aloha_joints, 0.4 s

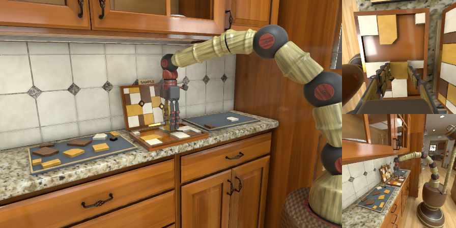R joints -5 20 17 67 0 75 -65, 692 60 60, 0 0 -100, 94 -34 0, 54. Torso joints 28. Base. Camera 39 847 351, 62 -75 -23, -77 -63 -2
[-0.087, 0.353, 0.304, 1.171, 0.005, 1.304, -1.142, 0.41, 0.028, 0.000, 0.000, 0.000]

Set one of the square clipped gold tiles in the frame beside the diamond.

[-0.085, 0.352, 0.307, 1.175, 0.004, 1.300, -1.152, 0.37, 0.028, 0.000, 0.000, 0.000]
